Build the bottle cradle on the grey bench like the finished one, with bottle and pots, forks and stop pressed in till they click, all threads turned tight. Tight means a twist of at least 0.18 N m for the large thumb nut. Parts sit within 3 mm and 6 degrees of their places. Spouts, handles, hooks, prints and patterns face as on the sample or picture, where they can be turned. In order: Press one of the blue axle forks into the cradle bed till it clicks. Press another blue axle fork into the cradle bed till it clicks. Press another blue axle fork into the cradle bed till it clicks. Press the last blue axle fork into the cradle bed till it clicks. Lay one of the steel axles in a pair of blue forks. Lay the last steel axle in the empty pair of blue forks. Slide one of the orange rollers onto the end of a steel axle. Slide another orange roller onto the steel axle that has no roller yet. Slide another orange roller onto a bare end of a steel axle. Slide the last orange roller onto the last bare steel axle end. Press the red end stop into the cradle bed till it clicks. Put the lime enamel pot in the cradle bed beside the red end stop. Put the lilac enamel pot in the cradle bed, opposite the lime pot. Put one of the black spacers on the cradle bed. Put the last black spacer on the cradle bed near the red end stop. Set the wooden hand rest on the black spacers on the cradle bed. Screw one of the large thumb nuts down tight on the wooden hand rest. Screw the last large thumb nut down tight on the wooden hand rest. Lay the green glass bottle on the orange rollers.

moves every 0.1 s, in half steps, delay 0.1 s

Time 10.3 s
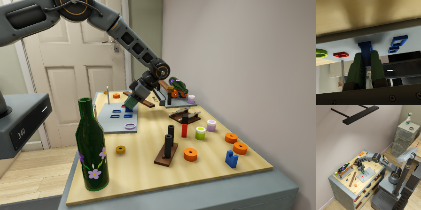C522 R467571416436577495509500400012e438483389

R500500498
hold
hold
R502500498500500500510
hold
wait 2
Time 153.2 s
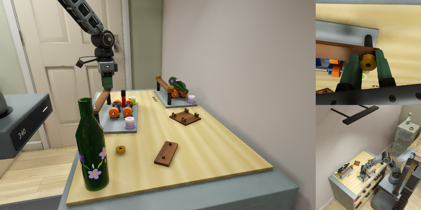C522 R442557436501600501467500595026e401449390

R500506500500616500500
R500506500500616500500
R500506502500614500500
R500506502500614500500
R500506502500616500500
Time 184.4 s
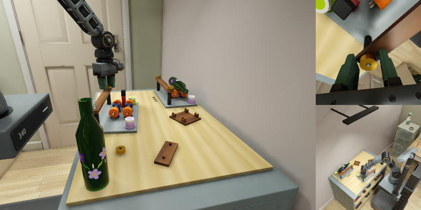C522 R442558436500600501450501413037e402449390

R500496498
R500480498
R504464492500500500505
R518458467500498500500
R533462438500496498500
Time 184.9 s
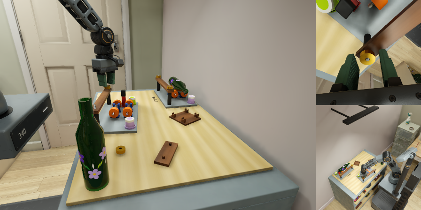C522 R442553435500600501450501413037e400448388

R541480416500494498500
R547496405500492498500
R546512401500490498500
R544520399500488498500
R540526400500488498500
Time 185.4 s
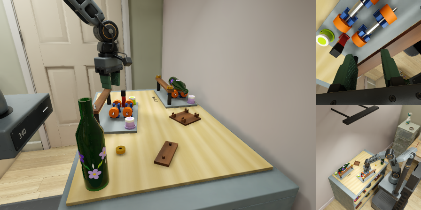C522 R453550412502600501456502410042e400444377

R540530400498490498500
R536532400498490500500
R534534400498490502500
R532536400498490500500
R532540400498490500500
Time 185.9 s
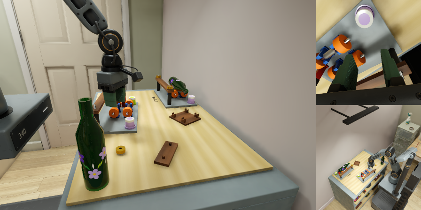C522 R463559383502600501466501406042e409446367

R530542400498492500500
R530542400500492502500
R525540404
R523538413498496500500
R518532429
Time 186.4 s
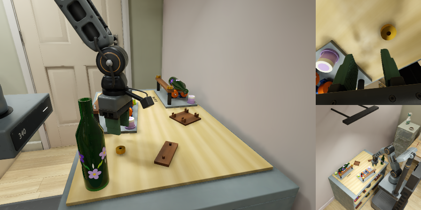C522 R469569360501600501471501404042e418450359

R513524447
R509512473
R503506490
hold
hold
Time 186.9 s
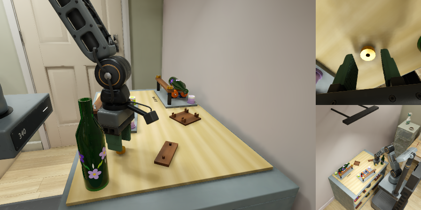C522 R472573351501600500472500404042e423454354

R500510502
R500522502
R500530502500502500500
R500528500
R500518500
R500506500
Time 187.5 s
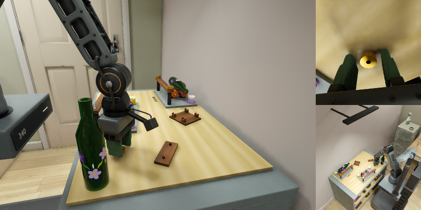C522 R472578351501600500471500404042e426457354

hold
R498500500500500500478
R500500500
hold
hold
hold
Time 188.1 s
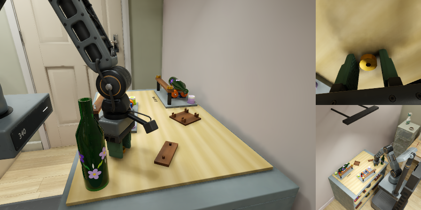C522 R472579351501600500471500404033e427458354

hold
R500498500
R498482502500498500495
R496460506
R487436517500496500500
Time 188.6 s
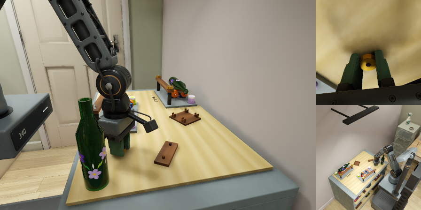C522 R472577351501600500472500404024e424455354

R476424527500494502500
R462420542500492502500
R453426555502492502500
R444436565502492502500
R436448572500492500500
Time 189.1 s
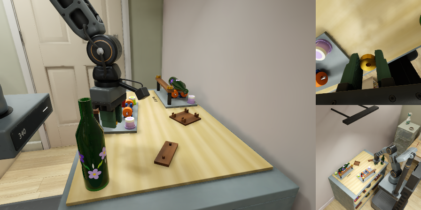C522 R465559360501600500476500403024e410445358

R434464572500492500500
R438478568500494500500
R449492553
R462502540502490500500
R481504521502456500500
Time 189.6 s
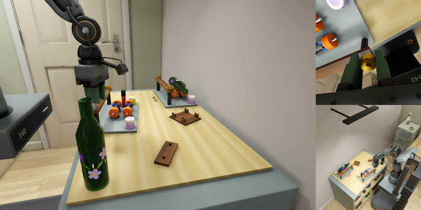C522 R448551378501600500482500402024e392439363

R492502508500420502500
R500500500500402502500
R500500500500396500500
R500500500500396500500
R500500500500396500500
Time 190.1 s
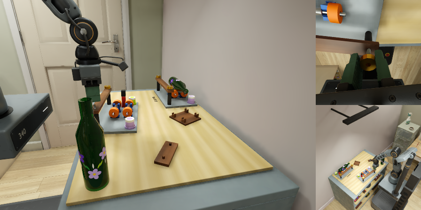C522 R446551380501600500555500416024e392439363

R502500500500394500500
R500500500500396498500
R500500500500396500500
R500500500500396500500
R500500500500394500500
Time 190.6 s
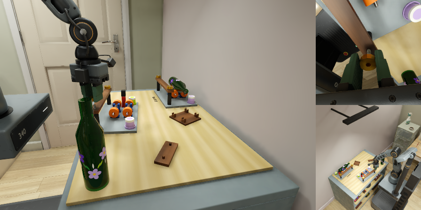C522 R446551380501600500599499485024e392439363

R500500500500394500500
R500500500500396500500
R500500500500396500500
R500498498500396500500
R500498500500394500500
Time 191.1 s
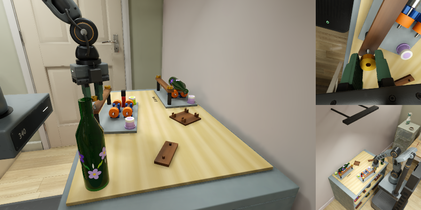C522 R446551380501600500570499571024e392439363

R500500500500396500500
R500500500500402500500
R500500500500436500500
R500500500502474500500
hold
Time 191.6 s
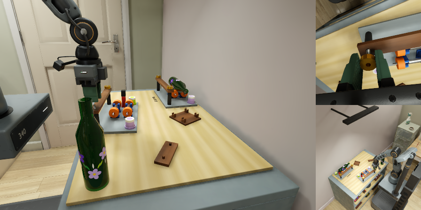C522 R446551380501600500493500600024e392439363

R500500500500500500500
hold
hold
R502506498
R502514498
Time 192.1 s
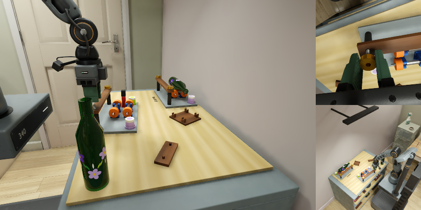C522 R446551380501600500492500600024e392439363

R502516500
R500516500
R500514500
R500514500
R500512500
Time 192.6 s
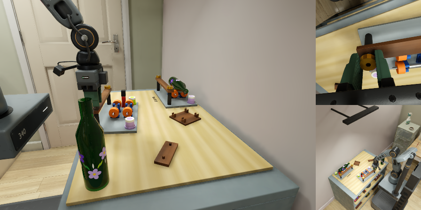C522 R447555380501600500492500600024e396440364

R498512500500508500500
R500506500500546500500
R500506500500586500500
R500506500500610500500
R500506500500616500500
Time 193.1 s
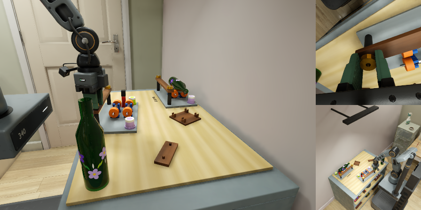C522 R447557380501600500522500598024e397440364

R500506500500614500500
R500506502500616500500
R500506502500618500500
R500506502500618500500
R500506502500616500500
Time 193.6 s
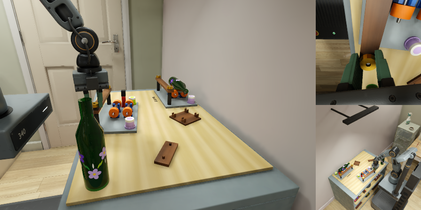C522 R447557380501600500595499532024e397440364

R500506502500614500500
R500506502500614500500
R502506502500616500500
R502506502500616500500
R502506502500616500500
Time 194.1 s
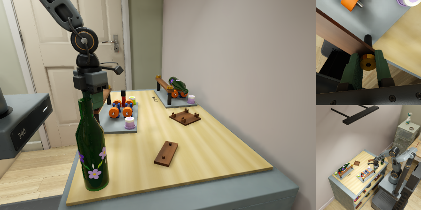C522 R446557380501600500569499428024e397440364

R502506502500616500500
R502506502500616500500
R502506502502616500500
R502506500502614500500
R502506500500616500500
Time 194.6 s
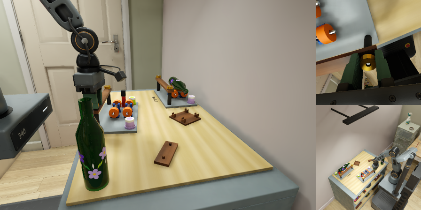C522 R446557380501600500484500401024e397440364

R502506500500616500500
R502506500500616500500
R502506500500614500500
R502506500500616500500
R502506500500616500500
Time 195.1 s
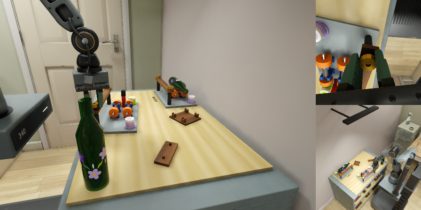C522 R446557380501600500408501462024e397440365

R502506500500616500500
R500506500500612500500
R500506500500588500500
R500504500500558500500
R500504500500542500500
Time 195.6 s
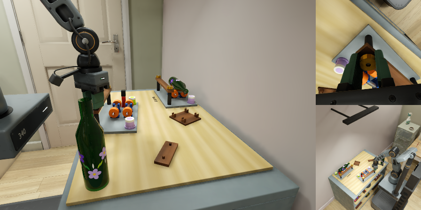C522 R447557380501600500415501553024e397440365

R500504500500540500500
R500504500500540500500
R500506500500538500510
R500506500500534500508
R500506500500528500500
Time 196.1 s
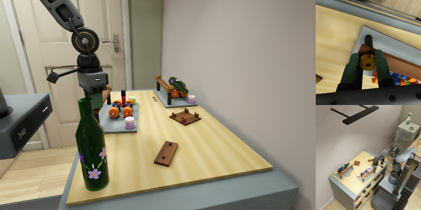C522 R447557380501600500439500579024e397440365

R500506500500506500500
R500504500500480500500
R500500500500442500500
R500498500500408500500
R500500500500392500500
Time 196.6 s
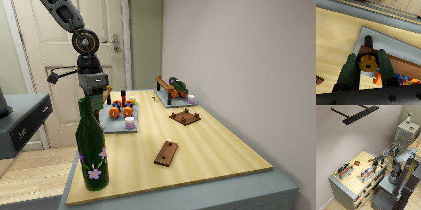C522 R447558380501600500433500574032e398441365

R500500500502388500500
R500500500502386500500
R500500500500386500500
R500500500500388498500
R500500500500388500500
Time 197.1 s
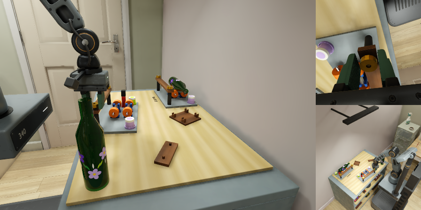C522 R447558380501600500401501484032e398441365

R500500498500388500500
R500500498500388500500
R500500500500388500500
R500500500500388500500
R500500500500388500500
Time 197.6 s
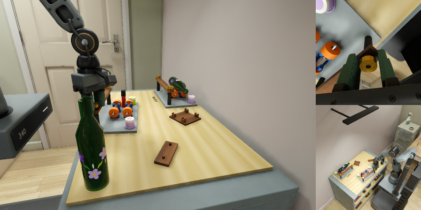C522 R447558380501600500461501408032e397441365

R500500500500388500500
R500500500500386500500
R500500500500388500500
R500500500500388500500
R500500500500386500500
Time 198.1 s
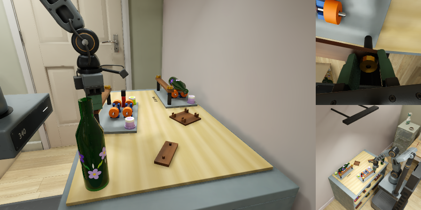C522 R447558380501600500557500418032e398441365

R500500500500388500500
R500500500500386500500
R500500500500388498500
R500500500500388498500
R500500500500388500500
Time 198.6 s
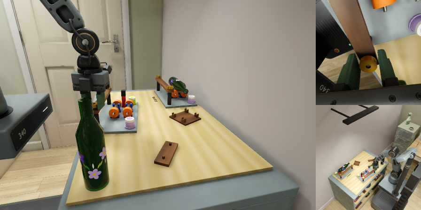C522 R447558380501600500600499505032e398441365

R500500500500388500500
R500500500500386500500
R500500500500388500500
R500500500500388500500
R500500500500392500487
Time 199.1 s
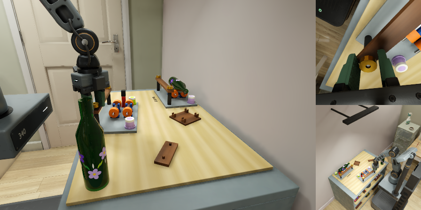C522 R447558380501600500549499587032e397441365

R500500500500422500500
R500500500500458500500
R500500500500484500500
hold
hold
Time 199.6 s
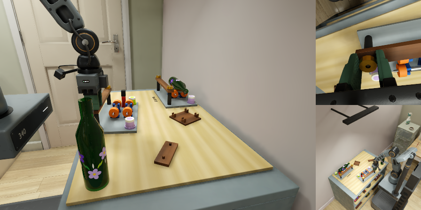C522 R447558380501600500492500600026e398441365

hold
R500500500500500500493
R500500500500500500504
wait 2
R500500500500546500500
R500500500500592500500
R500500500500614500500
R500500500500612500500
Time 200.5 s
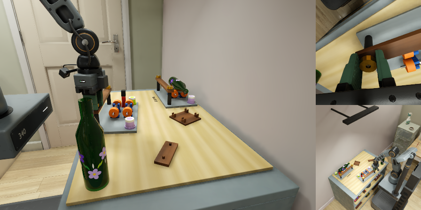C522 R447558380501600500523500597026e398441365

R500500500500614500500
R500500500500614500500
R500500500500616500500
R500500500500616500500
R500498500500612500500
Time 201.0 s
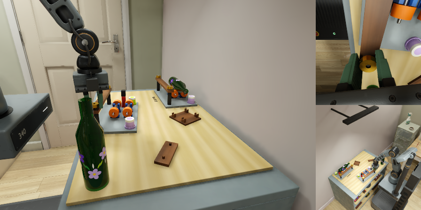C522 R447558380501600500595499531026e398441365

R500498500500614500500
R500498500500614500500
R500498500500614500500
R500498500500614500500
R502498500500614500500
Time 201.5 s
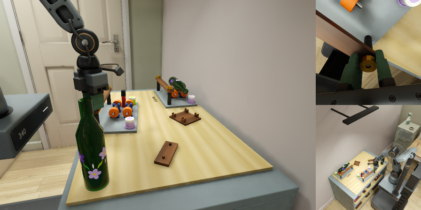C522 R447558380501600500576499435026e397441365

R502498500500614500500
R502498500500614500500
R502498500500614500500
R502498500500614500500
R502498500500616500500
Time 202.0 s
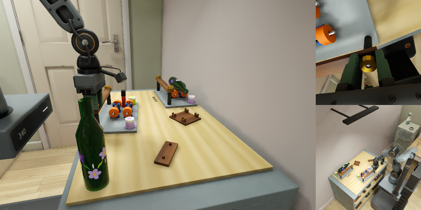C522 R447558380501600500484500401026e398441365

R502498500500616500500
R502498500500614500500
R502498500500614500500
R500498500500614500500
R500498500500614500500
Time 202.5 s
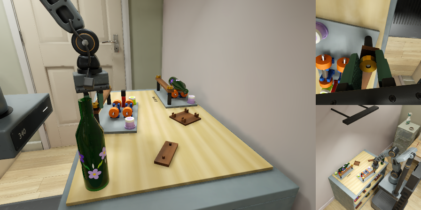C522 R447558380501600500407501462026e398441365

R500498500500614500500
R500498500500614500500
R500498500500616500500
R500498500500608500510
R500498500500580500506
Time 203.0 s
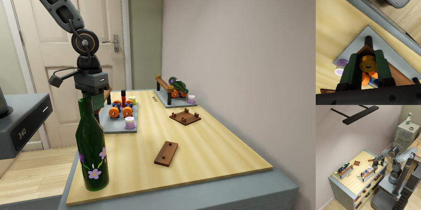C522 R447558380501600500420500560026e398441365

R500498500500546500500
R500498500500510500500
R500498500500480500500
R500500500500440500500
R500500500500406500500
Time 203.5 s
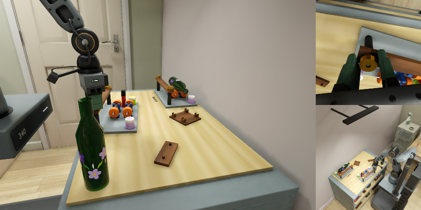C522 R447558380501600500439500579032e397441365

R500500500500390500500
R500500500500388500500
R500500500500388500500
R500500500500388500500
R500500500500388500500
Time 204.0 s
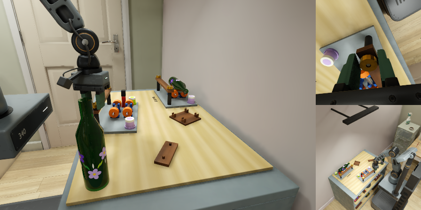C522 R447558380501600500400501493032e397441365

R500500500500388500500
R500500500500386500500
R500500500500388500500
R500500500500390500500
R500500500500388500500
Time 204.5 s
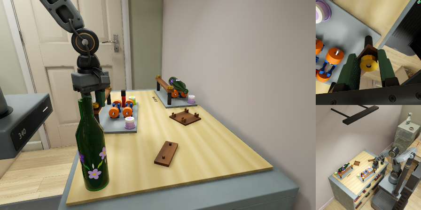C522 R447558380501600500444501417032e397441365

R500500500500386500500
R500500498500386500500
R500500498500388500500
R500500500500386500500
R500500500500386500500
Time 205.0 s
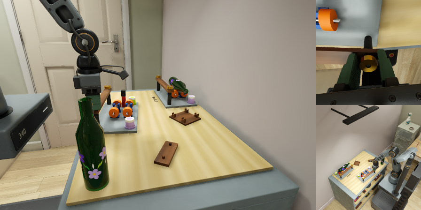C522 R447558380501600500549500413032e398441365

R500500500500388500500
R500500500500388500500
R500500500500388500500
R500500500500386500500
R500498500500388498500
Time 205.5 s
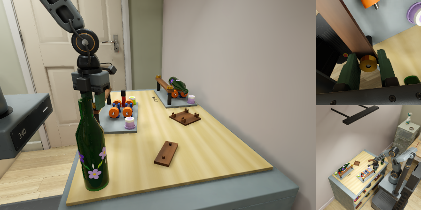C522 R447558380500600500599500486032e398441365

R500498500500388498500
R500500500500388500500
R500502500500388500500
R500500500500388500500
R500498500500388500500
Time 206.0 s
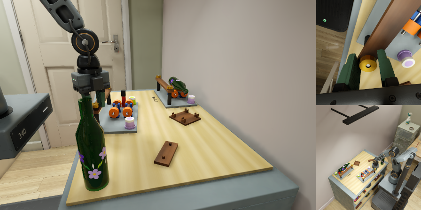C522 R447558380501600500565499576032e398441365

R500500500500394500488
R500500500500422500500
R500500500500458500500
R502500500500484500500
hold
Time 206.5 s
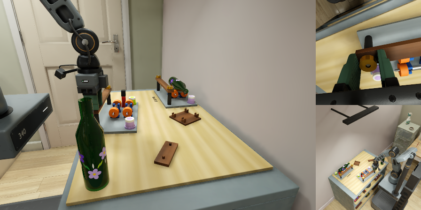C522 R447558380501600500493500600026e398441365

hold
hold
R500500500500500500493
R500500500500500500504
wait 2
R502500500500546500500
R502500500500592500500
R502500500500614500500
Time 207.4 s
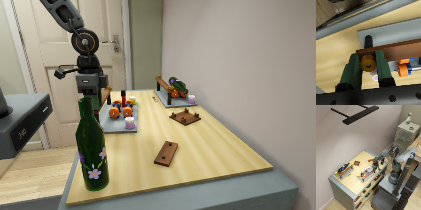C522 R447558380501600500503500600026e397441365

R500500500500614500500
R500500500500614500500
R500500500500614500500
R500500500500614500500
R500500500500614500500
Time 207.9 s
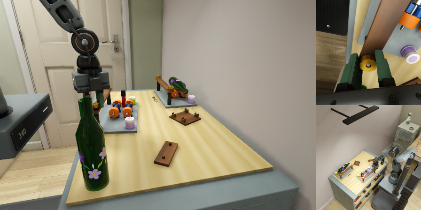C522 R447558380501600500587499550026e397441365

R500500500500614500500
R500500500500614500500
R500500500500616500500
R500500500500614500500
R500500500500614500500
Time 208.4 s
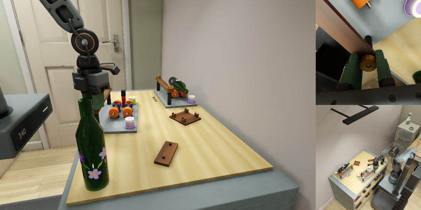C522 R447558380501600500587499451026e397441365

R500500500500614500500
R500500500500614500500
R500500500500614500500
R500500500500616500500
R500500500500616500500
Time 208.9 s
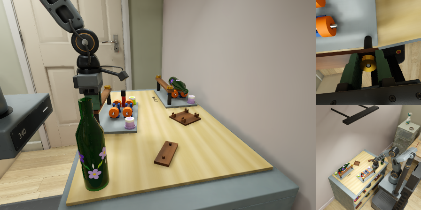C522 R447558380501600500505500400026e397441365

R500500500500614500500
R500500500500614500500
R500500500500614500500
R500498500500614500500
R500498500500616500500
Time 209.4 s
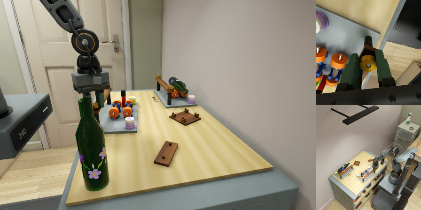C522 R447558380501600500417501444026e398441365

R500498500500614500500
R500498500500614500500
R500498500500614500500
R500498500500616500500
R500498500500610500510
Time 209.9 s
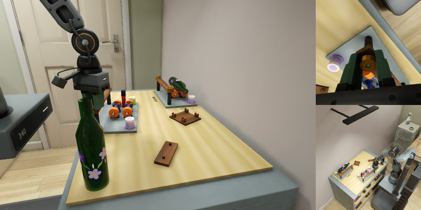C522 R447558380501600500409501542026e398441365

R500498500500580500506
R500498500500544500500
R500498500500510500500
R500498500500480500500
R500500500500440500500
